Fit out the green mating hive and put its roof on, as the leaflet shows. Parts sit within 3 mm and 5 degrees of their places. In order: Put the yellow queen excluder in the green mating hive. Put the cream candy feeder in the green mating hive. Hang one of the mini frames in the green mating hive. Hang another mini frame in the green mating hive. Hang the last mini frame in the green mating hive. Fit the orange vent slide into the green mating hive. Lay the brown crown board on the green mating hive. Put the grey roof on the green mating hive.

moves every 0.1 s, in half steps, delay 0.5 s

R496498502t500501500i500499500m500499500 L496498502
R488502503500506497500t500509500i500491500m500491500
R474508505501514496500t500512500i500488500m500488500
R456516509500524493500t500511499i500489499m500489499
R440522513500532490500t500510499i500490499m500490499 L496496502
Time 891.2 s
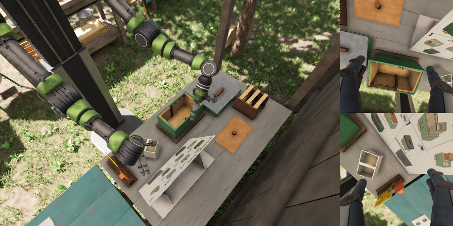C558 R450712325506600497523495403126t500425646i512574647m488574647e382644362 L521712389502600498440500420126t500575645i512426647m488426647e458640451

R429526514498538489500t500511500i500489500m500489500
R425528516500542487500t500512500i500488500m500488500
R425530516500542487500t500512500i500488500m500488500
R427530518497542488500t500512500i500488500m500488500
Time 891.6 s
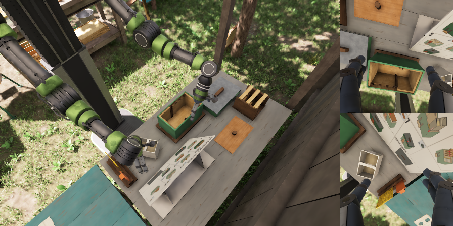C558 R448713325507600496518495402111t500435646i512563647m488563647e380646363 L521712389502600498440500420126t500575645i512426647m488426647e458640451

R428530516496542489500t500512500i500488500m500488500
R430530517496542489500t500512500i500488500m500488500
R428530516496542489500t500512500i500488500m500488500
R428530516494540488500t500512500i500488500m500488500
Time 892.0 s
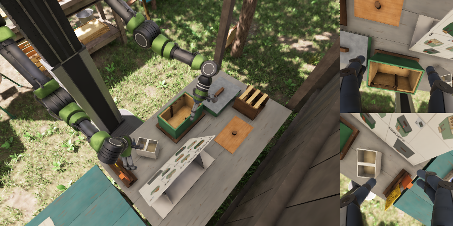C558 R436718327513599494495494400083t500449645i512550647m488550647e366659371 L521712389502600498440500420126t500575645i512426647m488426647e458640451

R428530516494540488500t500512500i500488500m500488500
R428530516493540490500t500504499i500497499m500497499
R428530516492542491500t500515495i500488497m500488497
R428530516492542491500t500502500i500498500m500498500
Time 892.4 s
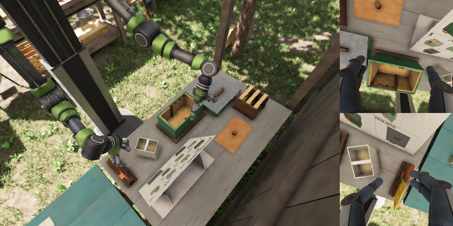C558 R424723330517598488469493405054t500464646i512535647m488535647e350669381 L521712389502600498440500420126t500575645i512426647m488426647e458640451

R434526515492538491500t500513496i500490498m500490498
R445522514492532494500t500497502i500500501m500500501
R463516510494522495500t500507499i500494499m500494499
R481508506t500494503i500503502m500503502
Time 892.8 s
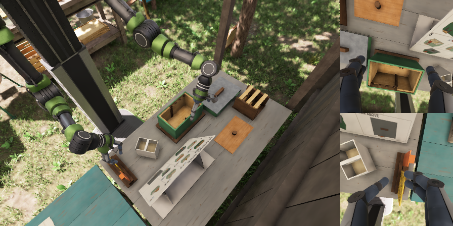C558 R412728333519596480447493416032t500475645i512524646m488524646e337673393 L521712389502600498440500420126t500575645i512426647m488426647e458640451

hold
hold
hold
hold
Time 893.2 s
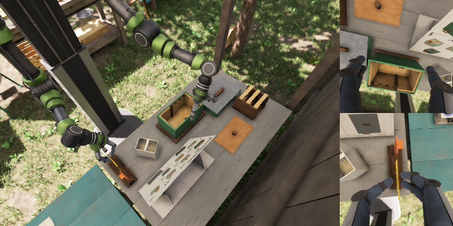C558 R401733335518594471429492430017t500483643i512518645m488518645e326675406 L521712389502600498440500420126t500575645i512426647m488426647e458640451

hold
hold
R496498502
hold
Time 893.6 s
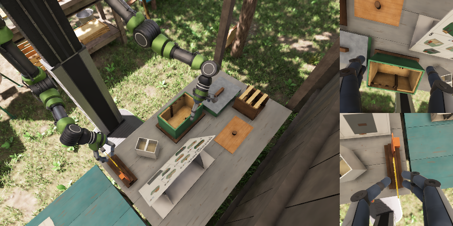C558 R400734335518594470427492432023t500479646i512520647m488520647e324675408 L521712389502600498440500420126t500575645i512426647m488426647e458640451

hold
R498502503
R499518502
R497536500
R498546499
R498544499
R500540500
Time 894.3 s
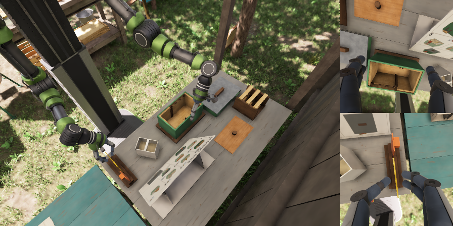C558 R400734335518594470427492432024t500479646i512520647m488520647e324675409 L521712389502600498440500420126t500575645i512426647m488426647e458640451

R499534502
R499522502
hold
hold
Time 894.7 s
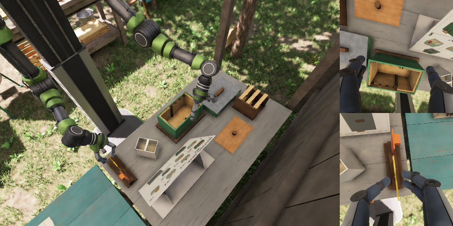C558 R400739335518594470427492432024t500479646i512520647m488520647e324675408 L521712389502600498440500420126t500575645i512426647m488426647e458640451

Rt500505500i500495500m500495500
Ri500494500m500494500
Rt500506500i500494500m500494500
Rt500506500i500494500m500494500
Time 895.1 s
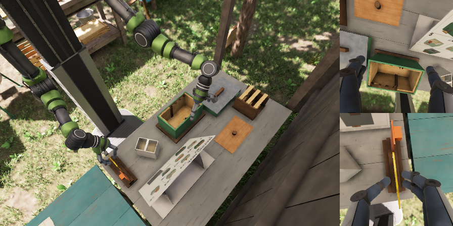C558 R400745335518594470427492432024t500479646i512520647m488520647e325675407 L521712389502600498440500420126t500575645i512426647m488426647e458640451

Rt500506500i500494500m500494500
Rt500506500i500494500m500494500
Rt500506500i500494500m500494500
Rt500506500i500494500m500494500
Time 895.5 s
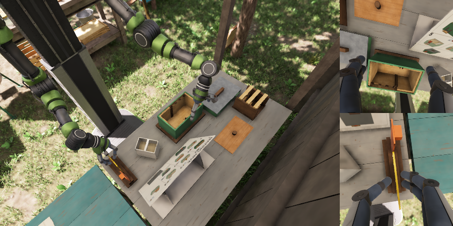C558 R400745335518594470427492432017t500482646i512517647m488517647e325675407 L521712389502600498440500420126t500575645i512426647m488426647e458640451

Rt500507496i500494497m500494497
R497500500t500515491i500488493m500488493
Rt500520488i500484491m500484491
hold
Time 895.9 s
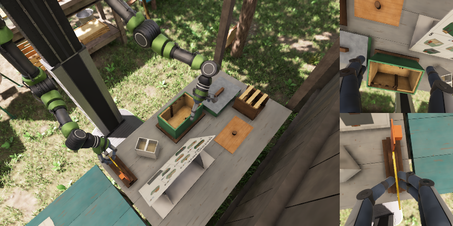C558 R400745335518594470427492432003t500489646i512510647m488510647e325675407 L521712389502600498440500420126t500575645i512426647m488426647e458640451

hold
R499478502i500484492m500484492 L479490502496502495500t500496500i500504500m500504500
R499456502 L456480502493504490500t500488500i500512500m500512500
R497432500 L425470504488506483500t500488500i500512500m500512500
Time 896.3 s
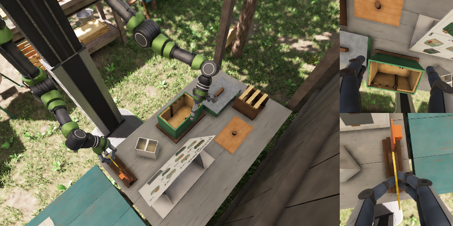C558 R400745335518594470427492432000t500492645i512507646m488507646e325675407 L521712389502600498440500420126t500575645i512426647m488426647e458640451

R494418495 L405460504483508480500t500489500i500511500m500511500
R486408479 L388454503480510477500t500489500i500511500m500511500
R476406462 L380448503479512474500t500489500i500511500m500511500
R466412439 L376448502479512474500t500489500i500511500m500511500
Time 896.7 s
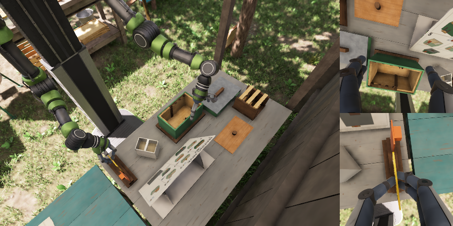C558 R400744335518594470427492432000t500492645i512507646m488507646e325675407 L519711389504600497439500421126t500572646i512429647m488429647e457641451

R458420423499502502500 L376448502478512476500t500489500i500511500m500511500
R452426414 L378450503476510475500t500489500i500511500m500511500
R450428410 L378450503475512476500t500489500i500511500m500511500
R450428413500502500500 L378448503475512476500t500489500i500512500m500512500
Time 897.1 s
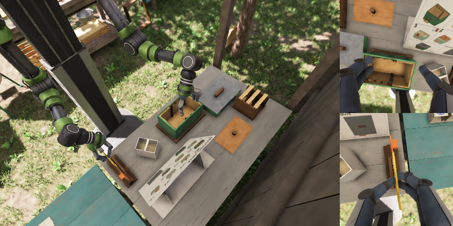C558 R398730333518593470427492432000t500492645i512507646m488507646e324675408 L504705389516598486435500424095t500557646i512445647m488445647e439659460

R451428416 L378448503475512476500t500488500i500512500m500512500
R458440429499502502500 L378450503475512476500t500488500i500512500m500512500
R466454445499502502500 L379450505474512478500t500497499i500502499m500502499
R480472467 L380450503472512477500t500487496i500511497m500511497
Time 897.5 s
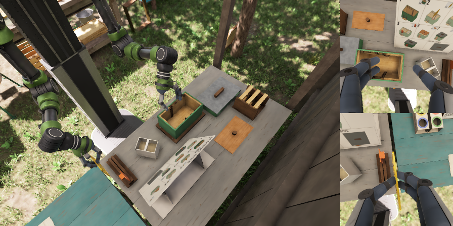C558 R391716320518593469427492432000t500492645i512507646m488507646e328675402 L483696389529592472430500428068t500543646i512458647m488458647e420670471

L380450503471512478500t500495500i500505500m500505500
L382450504473510480500t500488497i500509498m500509498
L385452507473510480500t500502501i500499501m500499501
L402460507478510483500t500495499i500504499m500504499
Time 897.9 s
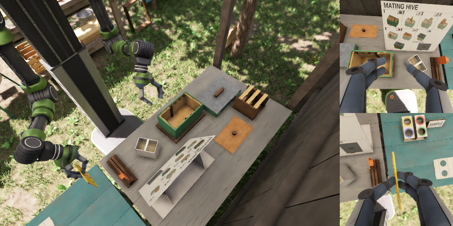C558 R383705306517593469426492433000t500492645i512507646m488507646e332674391 L462687389539581457425501433041t500529646i512472647m488472647e403674483

L425468504482508487500t500504502i500498501m500498501
L454480501488506493500i500499501m500499501
L477490500
hold
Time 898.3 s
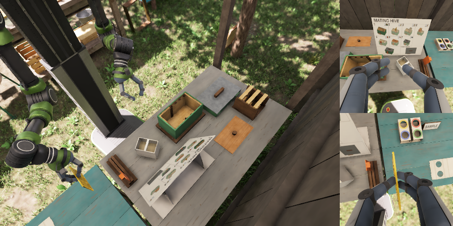C558 R381702302517593469426491433000t500492645i512507646m488507646e333673387 L441678389546568442421500438023t500519644i512479645m488479645e391674499

hold
hold
hold
hold
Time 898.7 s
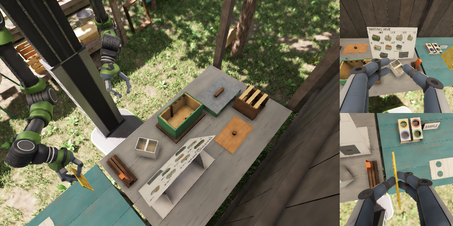C558 R381702303517593469426491434000t500492645i512507646m488507646e333673387 L429672389548558434419500442028t500523645i512478646m488478646e389672511

hold
L499500504
hold
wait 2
B500501500
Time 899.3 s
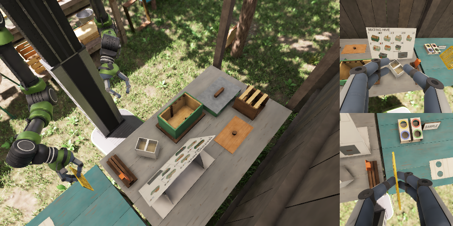C558 R382702302517593469426491434000t500492645i512507646m488507646e333673387 L429672389547557433419500442029t500523646i512478647m488478647e389672512

B501505500
B502512500
R502496504 B502520500
B503527501
L504498511 B504533501
B506539501
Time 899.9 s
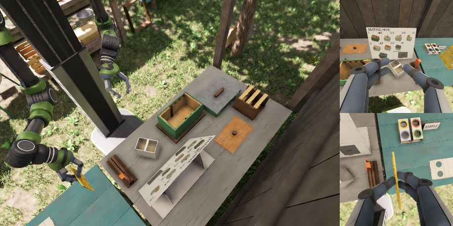C558 R382702303517593469426491434000t500492645i512507646m488507646e333673387 L429672390547558433419500442029t500523646i512478647m488478647e388672512

B506545500
B507550500
B507554501
B508559501
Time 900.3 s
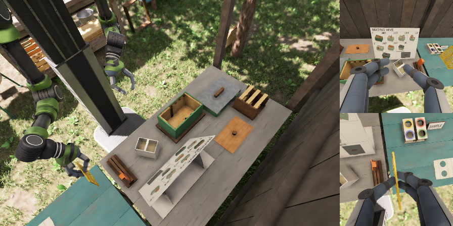C558 R389702309517593469426491433000t500492645i512507646m488507646e339673392 L436672396548558433419500442029t500523646i512478647m488478647e394672518

B508563501
B508565501
B508567502
B509569501
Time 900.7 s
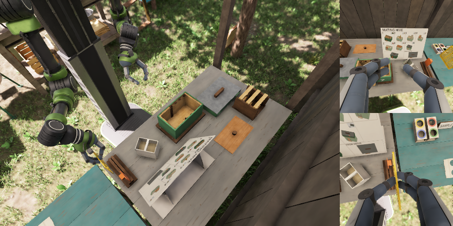C558 R404702323517593469426491433000t500492645i512507646m488507646e353673406 L451672410548558433419500442029t500523646i512478647m488478647e408672531

B509569501
B509569501
B509568501
B509567501
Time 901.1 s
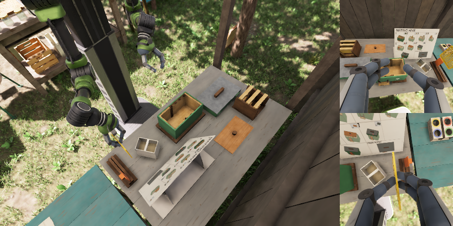C558 R425702343517593469426491433000t500492645i512507646m488507646e373673424 L472672430548558434419500441029t500523646i512478647m488478647e428672550

B509564501
B508561501
B507558501
B507554501
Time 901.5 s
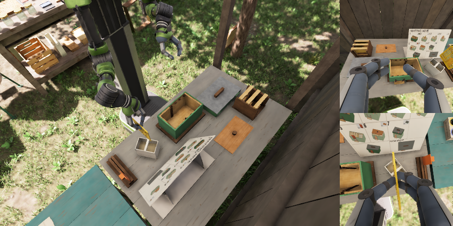C558 R448702364517593469426491433000t500492645i512507646m488507646e395673445 L494672452548558434419500441029t500523646i512478647m488478647e450672572

B506548501
Rt500518491i500483492 B505542501
B505537501
B505531500
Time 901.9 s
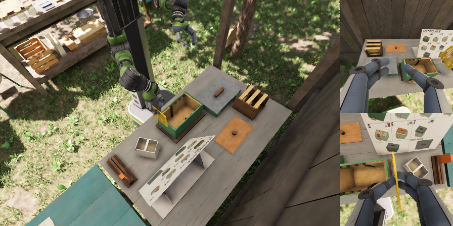C558 R469702384517593469427491433000t500492645i512507646m488507646e416673465 L515672472548558434419499441029t500523646i512478647m488478647e470672591

B503524500
B502517500
B501510500
hold
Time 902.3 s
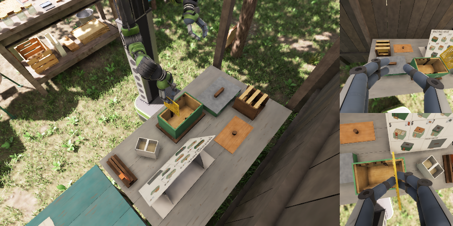C558 R484702399517593469427491432000t500492645i512507646m488507646e432673480 L530672487548557434419499441029t500523646i512478647m488478647e486672607

hold
hold
hold
hold
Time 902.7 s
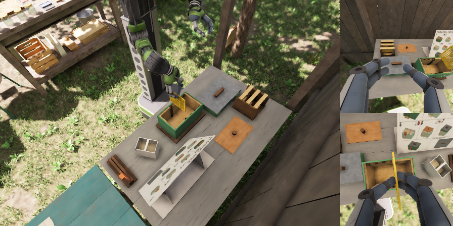C558 R491702405517593469427491432000t500492645i512507646m488507646e440673488 L537672493548557434419499441029t500523646i512478647m488478647e494672615

hold
hold
hold
hold
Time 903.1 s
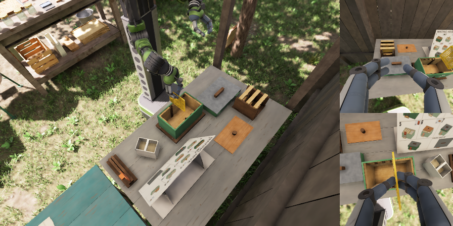C558 R491702405518593469427491432000t500492645i512507646m488507646e441673489 L536672493548558434419500441029t500523646i512478647m488478647e494672615

hold
R498518499
R500538497500498500500
R498552496
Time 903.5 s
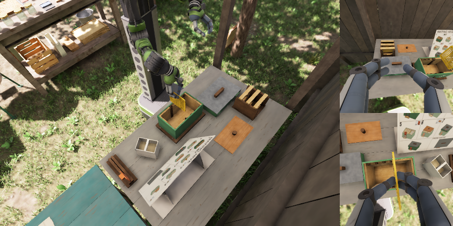C558 R491702405517593469427491432000t500492645i512507646m488507646e441673489 L537672493548558434419500441029t500523646i512478647m488478647e494672615

R498552496
R498536499498498499500
hold
hold
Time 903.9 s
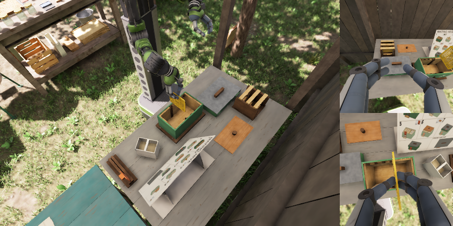C558 R491704405517593469427491432000t500492645i512507646m488507646e441673489 L537672493548558434419500441029t500523646i512478647m488478647e494672615

R499498502500500500500
hold
hold
hold
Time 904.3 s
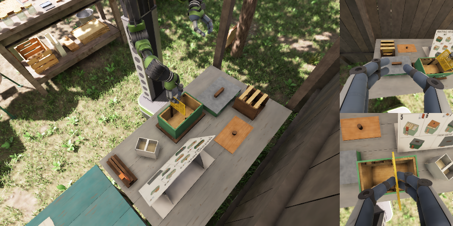C558 R491712404518593469428491431000t500492645i512507646m488507646e440673490 L537672493548558434419500441029t500523646i512478647m488478647e494672615

hold
R500498503
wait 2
R500508503499502502500
R502520504498502503500
R501526506
R501526506
R500524503
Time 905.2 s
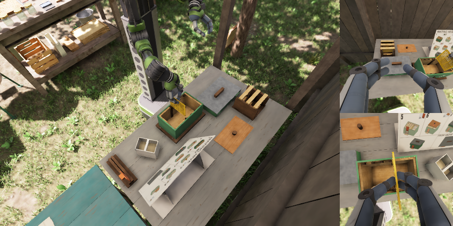C558 R491712404518593469428491431000t500492645i512507646m488507646e440673490 L537672493548558434419500441029t500523646i512478647m488478647e494672615

R499526502
R499534502
R499542502
R499548502
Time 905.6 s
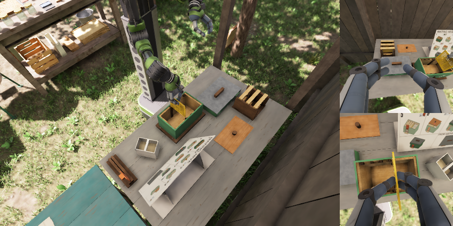C558 R491715404517593468427490432000t500492645i512507646m488507646e440673490 L537672493548558434419500441029t500523646i512478647m488478647e494672615

R499552502
R499556502
R498556503
R498556503
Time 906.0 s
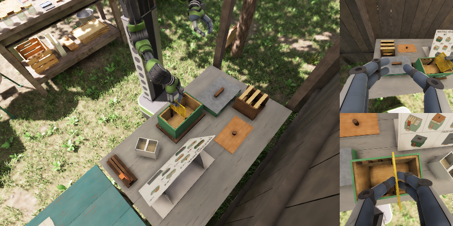C558 R491720404517593468427490432000t500492645i512507646m488507646e440673491 L537672493548558434419500441029t500523646i512478647m488478647e494672615

R499556502
R499552502
R500548503
R500538503
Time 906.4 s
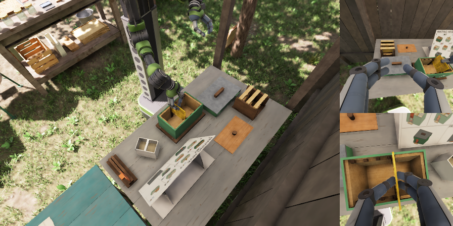C558 R491729404517593468427490432000t500492645i512507646m488507646e440673491 L537672493548558434419500441029t500523646i512478647m488478647e494672615

R500526503
R498514503
hold
hold
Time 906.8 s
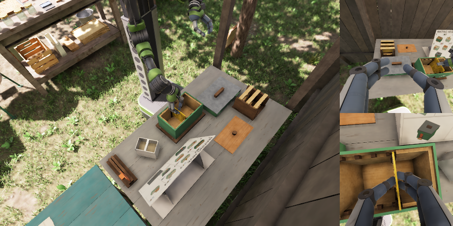C558 R491739404517593468427490432000t500492645i512507646m488507646e440673490 L537672493548558434419500441029t500523646i512478647m488478647e494672615

Rt500517491i500483491m500483491
hold
hold
Rt500509496i500491496m500491496
